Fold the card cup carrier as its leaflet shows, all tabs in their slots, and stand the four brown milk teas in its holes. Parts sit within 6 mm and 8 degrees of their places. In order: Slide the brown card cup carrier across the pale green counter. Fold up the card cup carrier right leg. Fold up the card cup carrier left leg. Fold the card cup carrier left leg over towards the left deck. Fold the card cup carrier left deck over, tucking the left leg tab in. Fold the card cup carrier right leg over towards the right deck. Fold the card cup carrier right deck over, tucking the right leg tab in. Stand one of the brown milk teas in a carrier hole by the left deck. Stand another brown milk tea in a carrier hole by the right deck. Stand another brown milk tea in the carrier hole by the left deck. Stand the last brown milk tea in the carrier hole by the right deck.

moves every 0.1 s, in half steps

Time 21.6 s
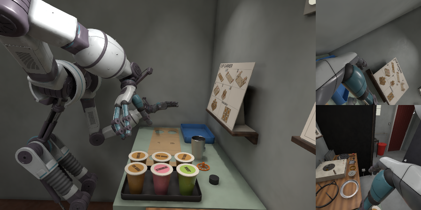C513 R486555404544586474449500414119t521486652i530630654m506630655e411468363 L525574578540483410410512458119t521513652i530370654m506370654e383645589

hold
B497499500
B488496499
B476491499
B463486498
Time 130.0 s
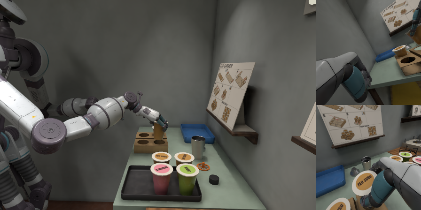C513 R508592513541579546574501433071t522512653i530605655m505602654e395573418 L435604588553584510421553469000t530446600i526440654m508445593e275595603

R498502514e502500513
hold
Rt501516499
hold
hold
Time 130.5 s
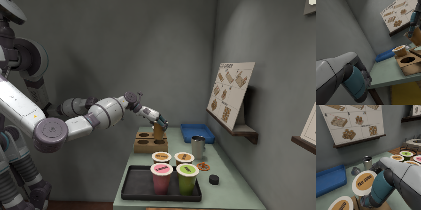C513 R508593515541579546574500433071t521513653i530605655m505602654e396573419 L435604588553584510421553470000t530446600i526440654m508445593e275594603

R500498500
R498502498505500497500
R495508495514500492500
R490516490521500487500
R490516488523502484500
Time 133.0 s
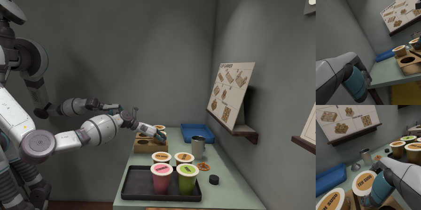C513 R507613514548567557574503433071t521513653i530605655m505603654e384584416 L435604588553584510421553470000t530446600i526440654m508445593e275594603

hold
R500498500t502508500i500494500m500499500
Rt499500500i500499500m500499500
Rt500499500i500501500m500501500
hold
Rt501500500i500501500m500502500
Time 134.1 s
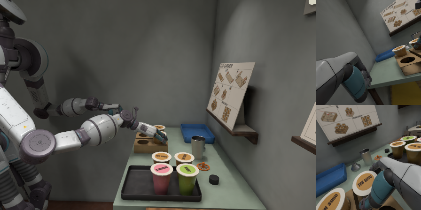C513 R507612514548567557574503433094t521501653i530618655m505614655e384584416 L435604588553584510421553470000t530446600i526440654m508445593e275594603

Rt500491500i500508500m501510500
Ri500503500
Ri500499500
hold
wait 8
R500494500
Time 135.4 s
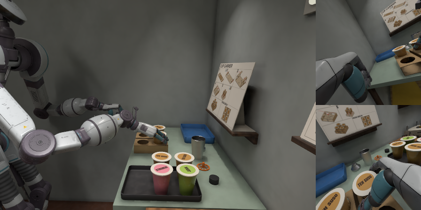C513 R507612514548567557574503433108t521494653i530622655m506622655e384584416 L435604588553584510421553470000t530446600i526440654m508445593e275594603

R500482500498500502500
R503464492493500505500e521480494
R509442483488500510500e535464488
R519430463483498513500e542452479
R529428442481496515500e546444470
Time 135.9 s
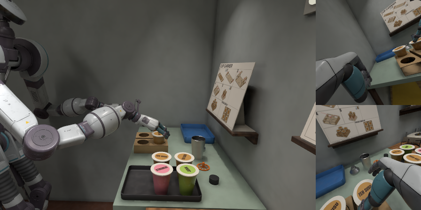C513 R509601509544574551574502433108t521494653i530622655m506622655e389578413 L435603588553584510421554470000t530446600i526440654m508445593e275594603

R537440421479496516500e544440461
R541452410478496518500e540440460
R544464404476496518500e535442462
R544476402476496518500e531446465
R546484403479498516500e528450469
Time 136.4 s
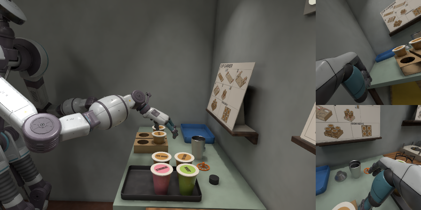C513 R518592485530588537576501435108t521494653i530622655m506622655e398564404 L435604588553584510421553470000t530446600i526440654m508445593e275594603

R546486401479498516500e525450472
R546490401479498516500e524450478
R547494399477496516500e524452482
R546496401479498514500e523454486
R545500400479498514500e520458489
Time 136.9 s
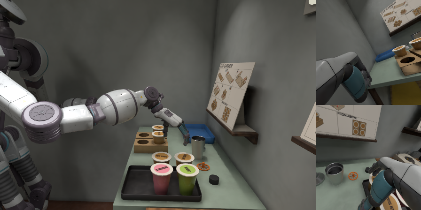C513 R529590460517596521577501437108t521494653i530622655m506622654e404552398 L435604588553584510421553470000t530446600i526440654m508445593e275594603

R541502408484498511500e514466488
R535502417e507476485
R528504434e499488482
R521500449e499492484
R514502468
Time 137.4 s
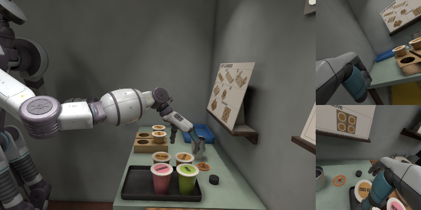C513 R536591442512598516578501437108t521494653i530622655m506622654e406546395 L435604588553584510421553470000t530446600i526440654m508445593e275594603

hold
hold
hold
hold
R500516502
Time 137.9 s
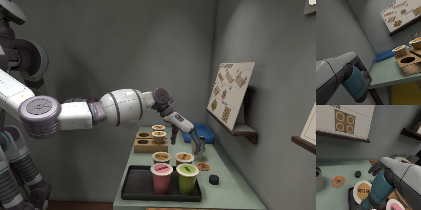C513 R536591441513598516578500437108t521494653i530622655m506622654e406546394 L435604588553584510421553470000t530446600i526440654m508445593e275595603

R500534502
R499554504
R500558502
R500558502
R500552500
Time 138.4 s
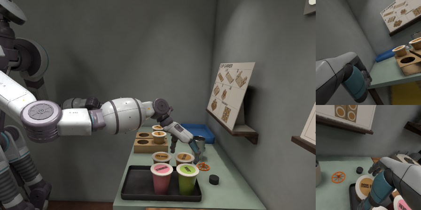C513 R536604441512598516578500437108t521494653i530622655m506622654e405551397 L435604588553584510421553470000t530446600i526440654m508445593e275595603

R500540500
R498530500
R498518500
R500508500
R500504500e502494498
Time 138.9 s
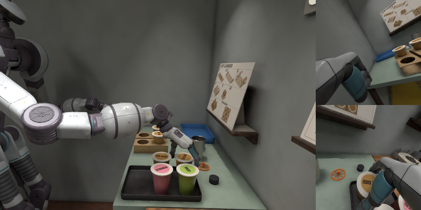C513 R536610441513598516578500437108t521494653i530622655m506622654e404553399 L435603588553584510421553470000t530446600i526440654m508445593e275594603

hold
hold
hold
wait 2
Rt500502500i500499500m500498500
Rt500505500i500495500m500495500
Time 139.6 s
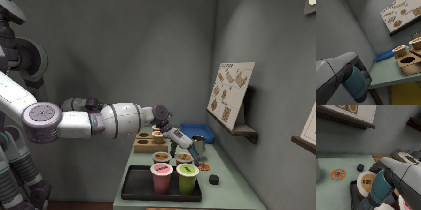C513 R536610441513598516578500437107t521494653i530621655m506622654e404553398 L435604588553584510421553470000t530446600i526440654m508445593e275594603

Rt500508500i500492500m500492500
Rt500510500i500490500m500490500
Rt500511500i500490500m500489500
Rt500511500i500490500m500489500
Rt500511500i500502500m500489500
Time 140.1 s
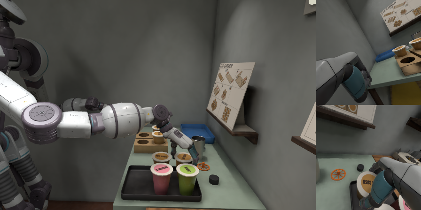C513 R536610441513598516578500437080t521508653i530609655m506607654e404553398 L435604588553584510421553470000t530446600i526440654m508445593e275594603

Rt500501500i500499500m500501500
Rt501507500i500494500m500501499
Rt501512500i500487500m500498499
Rt501515500m500496499
Rt501517499i499487500m500493500
R500498500i499487500
hold
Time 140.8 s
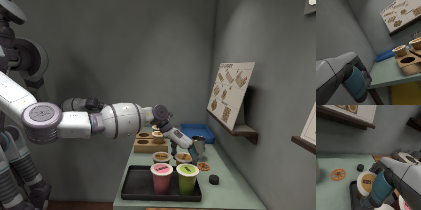C513 R536610441513598516578500437075t522511653i530607654m506605654e404553398 L435604588553584510421553470000t530446600i526440654m508445593e275594603

hold
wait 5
R500496500
R500484500
R500468500
R500442500500502500500
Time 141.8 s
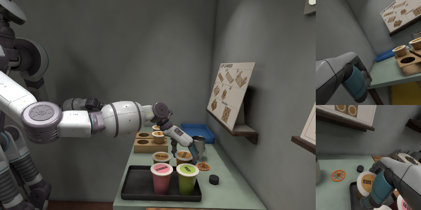C513 R537606441513598516578500437075t522511653i530607654m506604655e404552398 L435603588553584510421553470000t530446600i526440654m508445593e275594603

R498420502
R495400505500504500500
R491390515e515462486
R480396533e516464493
R468408551500502502500e514472502
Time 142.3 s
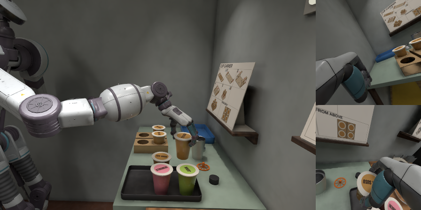C513 R534582445514598516576500435075t522511653i530607654m506604655e407545395 L435603588553584510421554470000t530446600i526440654m508445593e275594603

R457430571500504502500e512488514
R448450586e510498524
R442472597500502502500e508508532
R439478599500502502500e507508538
R439486599500504502500e509512542
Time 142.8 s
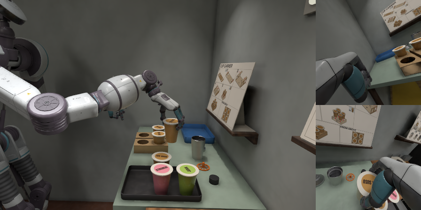C513 R523573465514598516574500433075t522511653i530607654m506604655e409545400 L435604588553584510421553470000t530446600i526440654m508445593e275594603

R439490601e510512547
R439492601500502502500e509512550
R439494601500502502500e508512556
R439496601500504502500e505512560
R439504601e505514564
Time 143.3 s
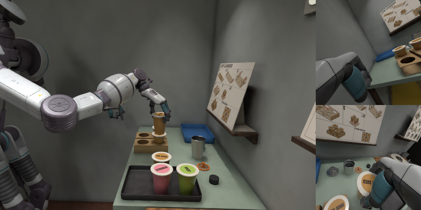C513 R506571492514598515572500431075t522511653i530607654m506604655e411548412 L435604588553584510421553470000t530446600i526440654m508445593e275594603

R441504601500502502500e504514566
R443506599500502500500e504512570
R445512600500504500500t500516500e501512573
R445514600e498512577
R447520600500502502500e496514579
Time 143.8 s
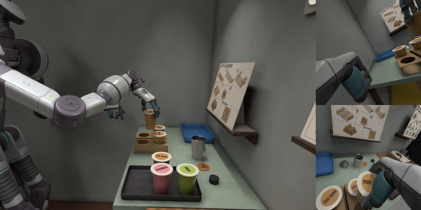C513 R493575517515598515571500429075t521510653i530607654m506604655e411552430 L435604588553584510421553470000t530446600i526440654m508445593e275594603

R450528599500502502500e492516578
R454536597e488516577
R457544594e484516574
R467546579e484514564
R479546561e492502545
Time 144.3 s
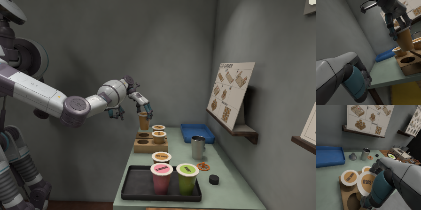C513 R483585540514598514570500429075t521510653i530607654m506604655e408556449 L435604588553584510421553469000t530446600i526440654m508445593e275595603

R489540541e504486523
R495532528e510478510
R498518512e509484504
Re504494499
hold
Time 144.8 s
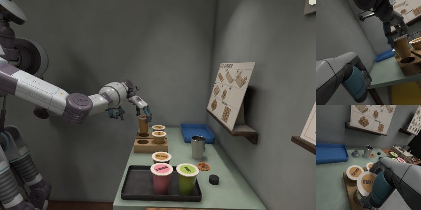C513 R482591545514598514570500429075t521510653i530607654m506604655e409553452 L435604588553584510421553470000t530446600i526440654m508445593e275594603

hold
hold
R499508504e504494503
R501520506498500500500e505490505
R501530506e508488503
R500536502e502496500
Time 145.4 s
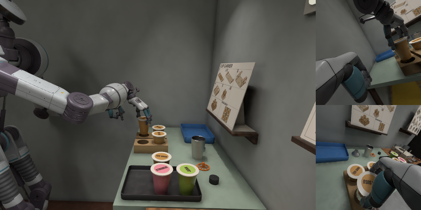C513 R483595545514598514570500429075t521510653i530607654m506604655e410551453 L435604588553584510421553470000t530446600i526440654m508445593e275594603

R498544500e496508499
R498548498e492516501
R500546500e498506500
R500538500e504492499
R500526500e504490499
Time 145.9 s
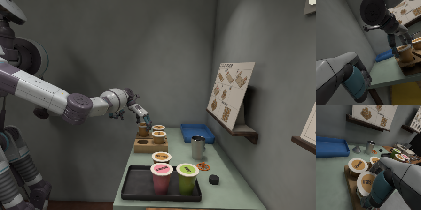C513 R483606546515598514570500429075t521510653i530607654m506604655e410552452 L435603588553584510421553470000t530446600i526440654m508445593e275594603

R498520500e500498500
R498514500e500504502
R498508500
hold
R500498498
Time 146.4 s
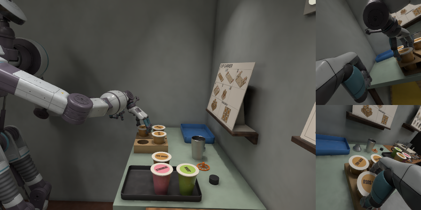C513 R482610546514598514570500429075t521510653i530607654m506604655e409553452 L435604588553584510421553470000t530446600i526440654m508445593e275594603

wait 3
R500500500t501508500i500494500m500497499
Rt500501500i500499500m500499500
Rt500499500i500501500m500501500
hold
R500498500t500500501i500501500m500502500
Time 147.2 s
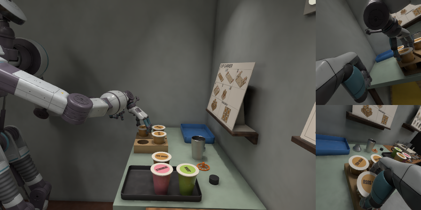C513 R482610545514598514570500429081t521507653i530609654m506606655e409553452 L435604588553584510421553470000t530446600i526440654m508445593e275594603

Rt500500501i500501500
Rt500497500i500505500m500505500
Rt501493499i500509500m500509500
Rt501488499i500511500m500511500
R500500500t501488500i500510500m500512500
Rt500493500i500504500
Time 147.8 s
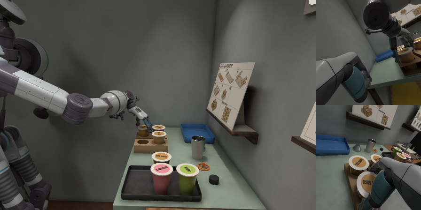C513 R482610545514598514570500429104t521495653i530622654m506618655e409553452 L435604588553584510421553470000t530446600i526440654m508445593e275594603

hold
Rt500501500
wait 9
R500494500
R500482498502498498500
R502464488505496497500
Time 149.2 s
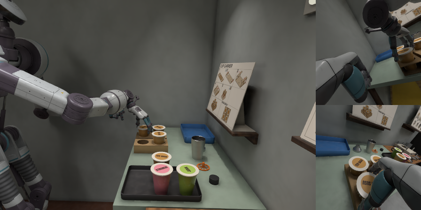C513 R483608545515598515571500429108t521494653i530622654m506622655e410553452 L435604588553584510421553470000t530446600i526440654m508445593e275594603

R505446470507494495500
R514438446509492494500e517484418
R521440420511488494500e514484389
R524452401513488494500e506490369
R528466391514488492500e495496361
